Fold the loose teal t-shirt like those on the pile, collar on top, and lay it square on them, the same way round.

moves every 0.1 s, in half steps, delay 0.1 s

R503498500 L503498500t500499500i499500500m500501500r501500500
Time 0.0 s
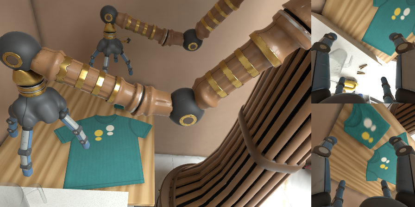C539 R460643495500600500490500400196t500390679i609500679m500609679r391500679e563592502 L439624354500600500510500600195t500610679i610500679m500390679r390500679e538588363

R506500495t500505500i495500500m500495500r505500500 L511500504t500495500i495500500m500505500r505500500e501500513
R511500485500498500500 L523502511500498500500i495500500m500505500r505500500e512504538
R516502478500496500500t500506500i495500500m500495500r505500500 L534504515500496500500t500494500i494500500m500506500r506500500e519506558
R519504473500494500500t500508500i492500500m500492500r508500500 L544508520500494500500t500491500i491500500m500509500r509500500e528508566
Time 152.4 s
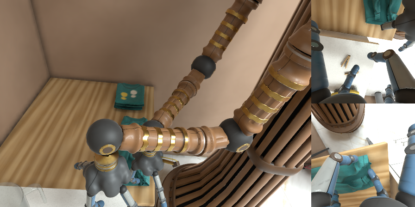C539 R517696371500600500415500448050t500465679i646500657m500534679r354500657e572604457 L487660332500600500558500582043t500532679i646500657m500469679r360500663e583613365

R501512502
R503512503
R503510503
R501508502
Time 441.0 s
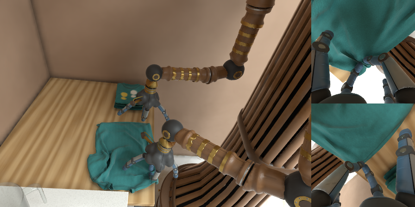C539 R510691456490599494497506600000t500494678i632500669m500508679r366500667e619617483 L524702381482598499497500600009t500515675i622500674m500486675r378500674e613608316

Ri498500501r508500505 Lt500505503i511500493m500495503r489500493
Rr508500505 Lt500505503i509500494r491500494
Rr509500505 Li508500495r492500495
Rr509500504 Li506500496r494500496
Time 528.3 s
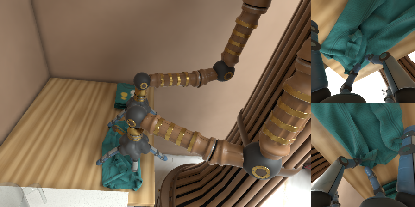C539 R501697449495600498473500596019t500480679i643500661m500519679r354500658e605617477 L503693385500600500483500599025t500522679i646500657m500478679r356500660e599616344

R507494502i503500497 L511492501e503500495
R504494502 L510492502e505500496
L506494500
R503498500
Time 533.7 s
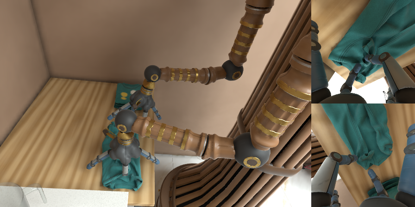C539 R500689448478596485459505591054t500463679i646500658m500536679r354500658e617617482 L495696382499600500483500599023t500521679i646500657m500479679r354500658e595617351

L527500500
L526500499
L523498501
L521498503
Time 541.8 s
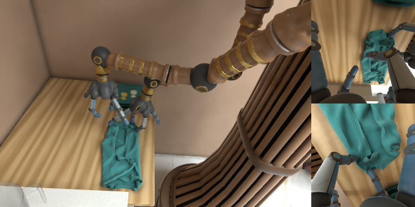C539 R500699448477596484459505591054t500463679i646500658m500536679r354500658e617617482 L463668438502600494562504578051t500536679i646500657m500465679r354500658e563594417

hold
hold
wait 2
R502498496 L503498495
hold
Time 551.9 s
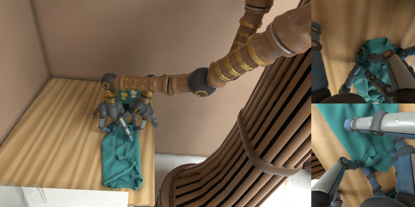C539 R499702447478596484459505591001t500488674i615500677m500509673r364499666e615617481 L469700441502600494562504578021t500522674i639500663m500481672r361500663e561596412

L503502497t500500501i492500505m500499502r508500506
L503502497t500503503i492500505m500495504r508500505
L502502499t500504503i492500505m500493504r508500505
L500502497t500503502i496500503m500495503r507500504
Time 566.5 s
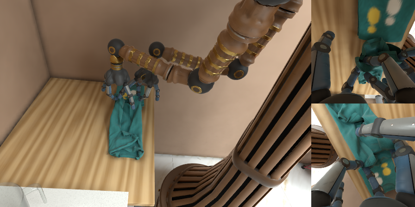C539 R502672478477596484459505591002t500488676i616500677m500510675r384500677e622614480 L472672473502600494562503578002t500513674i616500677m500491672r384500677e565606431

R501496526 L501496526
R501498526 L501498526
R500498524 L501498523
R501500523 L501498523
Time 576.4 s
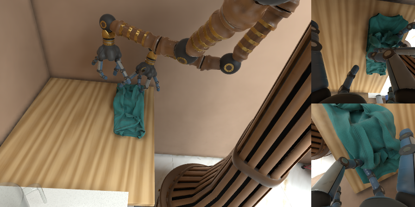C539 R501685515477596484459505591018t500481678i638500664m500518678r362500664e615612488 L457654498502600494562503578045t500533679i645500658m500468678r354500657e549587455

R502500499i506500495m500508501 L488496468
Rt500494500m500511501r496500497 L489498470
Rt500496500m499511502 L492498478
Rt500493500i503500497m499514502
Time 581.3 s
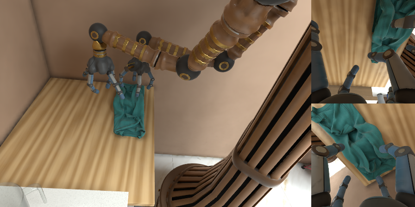C539 R493669499492600496485503599139t500418679i574500679m500577679r426500679e602607485 L454655464502600494562503578045t500533679i645500658m500468678r354500657e552599439

R486500481505514490500t500509500i488500500m500489500r512500500 L510504451
R487500482505514490500t500508500i488500500m500489500r512500500 L510504451502498499500e505510485
R487500485503512492500t500508500i488500500m500488500r512500500 L510504451t500501500m500499501
R488502486499508496500t500511500i488500500m500488500r513500500 L511506455503498497500
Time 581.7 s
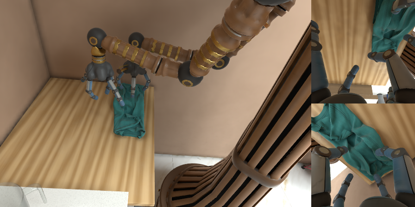C539 R490670495499600500495500600115t500429679i559500679m500563679r440500679e594604483 L455656453502600495562502579046t500533679i645500658m500467679r354500657e555603434

R489506488496504498500t500512500i487500500m500487500r513500500 L514508456
R494512490494500500500t500512500i494500500m500487500r506500500 L516506457503498497500
R492514491493500501500t500512500i495500500m500494500r505500500 L517506459m500499500
R492518491493500501500t500513500m500495500 L517508461502498499500
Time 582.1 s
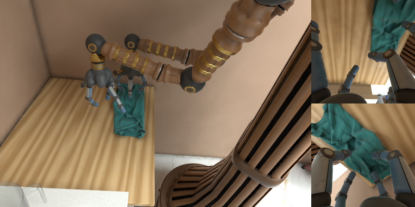C539 R487672492501600496497504600086t500444679i549500679m500549680r451500679e591602483 L458658444504600498561500579047t500534679i645500658m500467679r354500657e557606427

R495520491493500501500t500503499i493500498m500494498r507500498 L518510463500498497500
R496522493493500501500t500501500i499500500m500498500r501500500 L518508466502498496500
R496520495t500502500 L519506467t500501500
R497520497496500501500t500504500m500501500 L517506471502498499500
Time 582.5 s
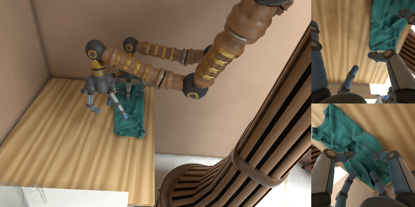C539 R485677491501600491497509600077t500450679i546500679m500546679r454500679e589601484 L461660436505600499560498580048t500534679i645500658m500466679r354500657e559609421

R499518498496500501500i501500500r499500500 L517506474
R500516500496500501500 L516506478502500499500
R500512500496500501500 L513504481502500499500
R502508506498500501500
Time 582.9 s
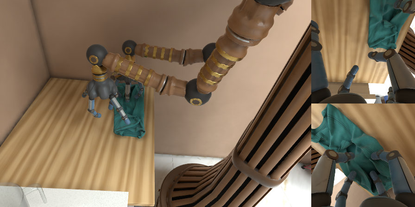C539 R485681490501599488497512599074t500453679i547500679m500546679r453500679e587600484 L464662431506600500559497580049t500534679i645500658m500466679r354500657e561612415

R502504511
R503502516503500500500
R503500519
R502500520503500500500
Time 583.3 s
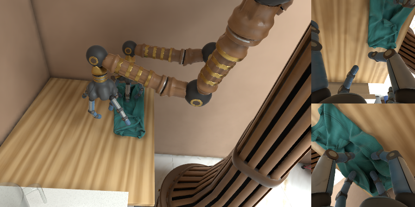C539 R485682493501599489497511599074t500453679i547500679m500546679r453500679e587600485 L464662431506600500559496581049t500534679i645500658m500466679r354500657e561612415

R500500521 L504498499
R501502523504500502500
R503502524
R504502526503500500500m500501501
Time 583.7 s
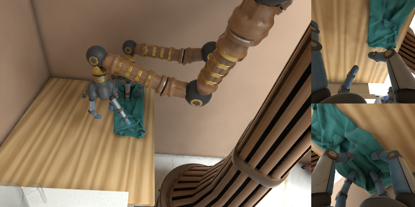C539 R484683498500600492497509600074t500453679i547500679m500546678r453500679e587599487 L464662431506600500559496581049t500534679i645500658m500466679r354500657e561612415

R501500528504500499500
R501500526506500500500
R501500526504500502500
R504500526504500502500
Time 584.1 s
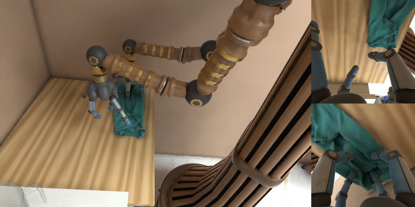C539 R484684504500600494497506600075t500453679i547499679m500547679r453500679e586598488 L464662431506600500559496581049t500534679i645500658m500466679r354500657e561612415

R502500527506500500500
R503500524506500500500
R501500523i500501500
R502500520503500500500
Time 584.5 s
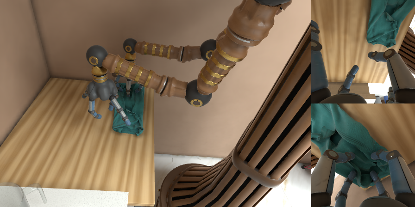C539 R484684509500600497497503600075t500453679i546499679m500547679r453500679e585598490 L464662431506600500559496581049t500534679i645500658m500466679r354500657e561612415

R502500520506500500500i501502500
R503500519r500501500
R502498514
hold
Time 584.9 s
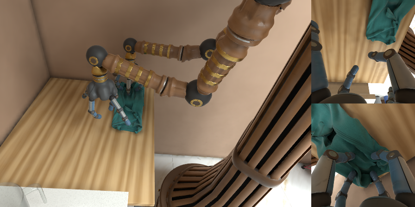C539 R484684513500600500497500600075t500453679i547500679m500547679r453499679e585597491 L464662431506600500559496581049t500534679i645500658m500466679r354500657e561612415

hold
R503500500r500502500
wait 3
L505498503
hold
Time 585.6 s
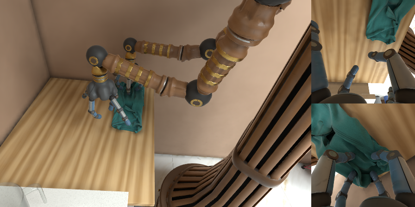C539 R484684513500600500497500600075t500453679i547500679m500547679r453500679e585597491 L464662431506600500559496581049t500534679i645500658m500466679r354500657e561612415

hold
L515506511t500499500m500502500
Ri500502501r499502500 L528512523t500498499m500504498r501500501
L535514531501500502500t500493498i496500503m500510496r505500504
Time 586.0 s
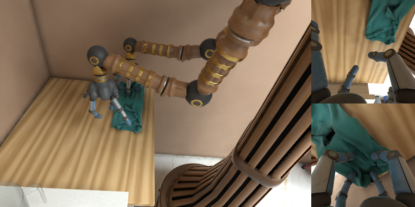C539 R484684513500600500497500600075t500453679i547500679m500547679r453500679e585597491 L466663433506600500559496581048t500534679i646500658m500467679r354500657e563613413

L536516532500500503500t500495500i501500500m500504500r500500501e525506483
L540522534500500503500r499500499
Ri501502500 L541524538t500499500i501500499m500501500r498500499
Rr500501500 L540526537501500502500t500494497i494500505m500510496r505500504
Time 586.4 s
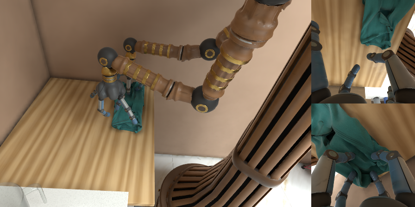C539 R484684513500600500497500600075t500453679i546500679m500547679r453501679e585597491 L473668440504600500559498581038t500529679i646500658m500471679r355500658e569615406

L540528534501500502500t500496500i501500500m500504500r499500500e517506474
L539530532501500502500e523502496
Rr500500501 L538530531501500502500t500499502m500500502e534496521
L535532528t500497501m500503501e534496523
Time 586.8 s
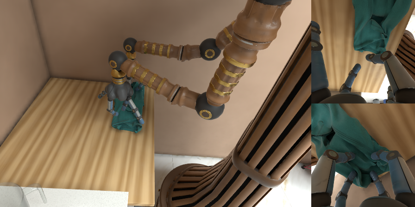C539 R484684513500600500497500600075t500453679i547500679m500547679r453501679e585597491 L481674447502600500559498581029t500525678i645500658m500476678r355500658e574615404

L531532523500500503500t500499500m500501500
Ri501501500 L524534516t500494497i497500503m500508496r503500503
L518532511500500503500t500496500i501500500m500503500r499500500
L511532506t500496499i498500501m500505498r502500501
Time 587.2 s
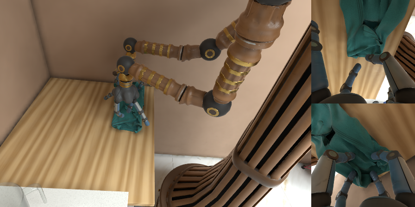C539 R484684513500600500497500600075t500453679i547500679m500547679r454500679e585597491 L486682452501600500559499581020t500520677i645500658m500481677r355500658e580615407

Rr499501500 L511532506t500494497i496500503m500510495r504500503e509494516
L510532505t500501501i501500499m500499501r499500499e512492529
L510530505t500498499i503500497m500503499r497500497e508494522
L507526505t500503503i507500494m500494504r493500494
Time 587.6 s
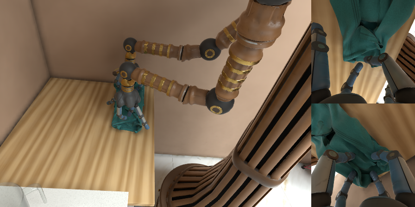C539 R484684513500600500497500600075t500453679i547500679m500547679r453500679e585597491 L488689454501600500559499581012t500517677i640500663m500485676r360500663e583613411

L506524500t500499500i505500496m500501500r495500496
Rr500501499 L504522499t500495497i501500499m500507496r499500499
L504520499t500501501i503500497m500498502r497500497
L503510500
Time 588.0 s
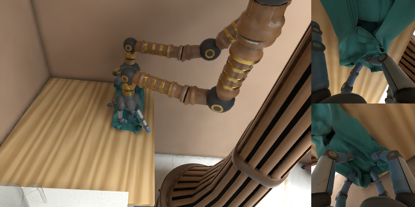C539 R484684513500600500497500600075t500453679i547500679m500547679r453500679e585597491 L489695454501600500559500581007t500514676i643500660m500488675r357500660e583613411

hold
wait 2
Rr499500501
hold
L500498497
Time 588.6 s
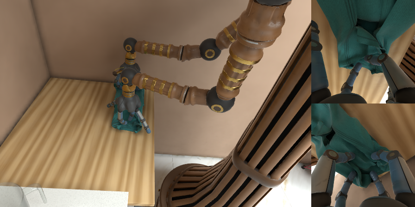C539 R484684513500600500497500600075t500453679i547500679m500547679r453500679e585597491 L489696454500600500559500581017t500518679i646500657m500482679r354500658e583613411

hold
hold
Ri501500500
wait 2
Rr500501500 L503500500
hold
Ri501501501
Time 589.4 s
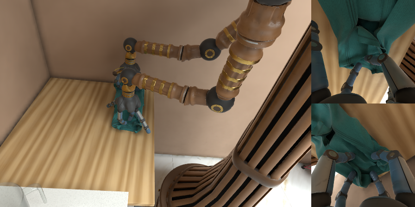C539 R484684513500600500497500600075t500453679i547500679m500547679r453500679e585597491 L488696454500600500559500581017t500518679i646500657m500482679r354500658e583613411

Rr500501501 L503500500
L503502500
L503504497
Rr500501500
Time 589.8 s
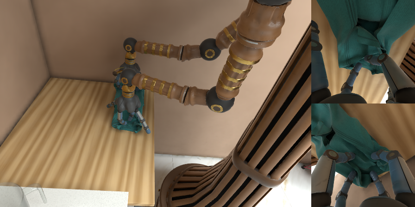C539 R484684513500600500497500600075t500453679i547500679m500547679r453500679e585597491 L488697454500600500559500581017t500518679i646500657m500482679r354500658e583613411

L503502500
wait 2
Rr499501500
L502500499
Ri501501500
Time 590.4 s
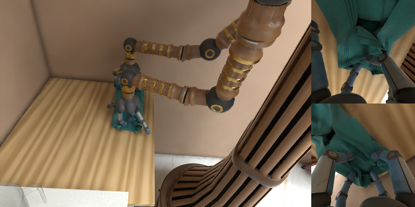C539 R484684513500600500497500600075t500453679i547500679m500547679r453500679e585597491 L488697454500600500559500581017t500518679i646500657m500482679r354500658e583613411

hold
hold
R503500503t500501500i500501500m500499500r500501500
R501500504t500502500i499500500r501500500
R501500507t500504499i494500498m500493498r507500498
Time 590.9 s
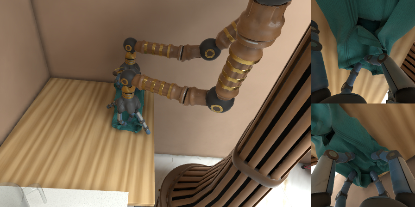C539 R484684514500600500497500600073t500454679i546499679m500546679r453499679e585597491 L488698454500600500559500581017t500518679i646500657m500482679r354500658e583613411

R501500507t500508497i487501496m500486495r513501496
R499500508t500512496i481501494m500481493r519501493
R499498508t500510497m500485495r516501495
R499498511i491501498m500492498r509500498
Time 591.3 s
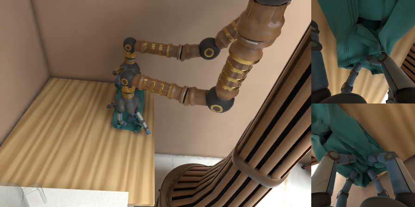C539 R483684516500600500497500600044t500465675i530499674m500529673r470500673e584596492 L488698454500600500559500581017t500518679i646500657m500482679r354500658e583613411

R499498511t500502501i498501501m500499501r501500501
R499498511t500498501i504501502m500504502r496500502
R498500513t500495503i509501504m500510504r490500504
R498500515t500493503i512501504m500513505r488500505
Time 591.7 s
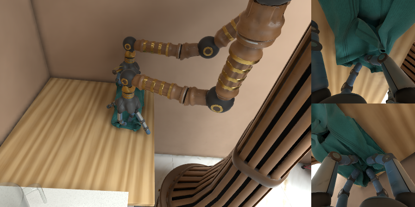C539 R482685518500600500497500600047t500464676i531499675m500530675r469499675e582595493 L488697454500600500559500581017t500518679i646500657m500482679r354500658e583613411

R496498517t500496503i509501504m500509504
R496498517t500497502i507501503m500505502r493501503
R497500518t500501501i502501502m500500501r498501502
R494500521t500506498i494501498m500493498r507502498
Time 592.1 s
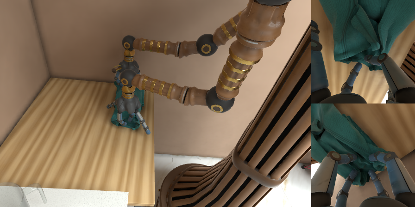C539 R481684522500600500497500600060t500460680i539498679m500539679r460498679e580593495 L488698454500600500559500581017t500518679i646500657m500482679r354500658e583613411

R494500524t500511496i487502495m500486495r515502495 L503498500
R494500524t500514494i482502492m500481492r520502491
R496500520r515501494
R496496514t500505498i492501497m500493497
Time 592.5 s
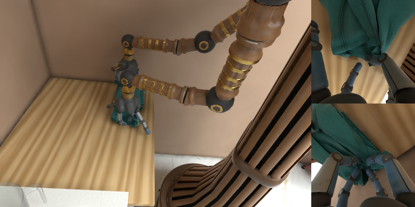C539 R479685527500600500497500600028t500474674i522500672m500522672r478500672e577590497 L488698454500600500559500581017t500518679i646500657m500482679r354500658e583613411

R498494507t500500501i500500502m500501502r499500502
R501486504t500497503i505500504m500505504r495500504
R503480503t500496503i506500504m500507504r493500504
R503478500i505501503m500505503
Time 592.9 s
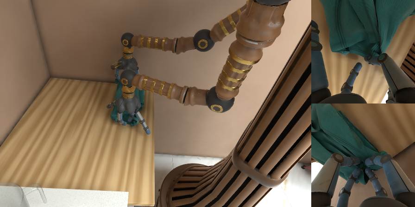C539 R479682528500600500497500600033t500472676i525499675m500524675r476500675e577590498 L488697454500600500559500581017t500518679i646500657m500482679r354500658e583613411

R504480499t500498501i504501502m500504502r496500502
Rt500494502i509500503m500509503r491500503
Rt500494502r491500503
Ri507500502m500507502
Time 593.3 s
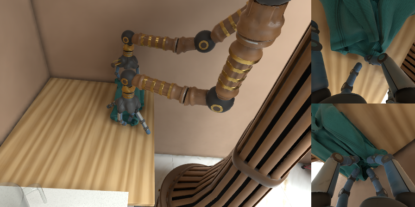C539 R479680528500600500497500600047t500466679i533500678m500533678r467499678e578591498 L488697454500600500559500581017t500518679i646500657m500482679r354500658e583613411

hold
hold
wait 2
R503500500 L503494500t500499500m500501500
R504502499 L503488500
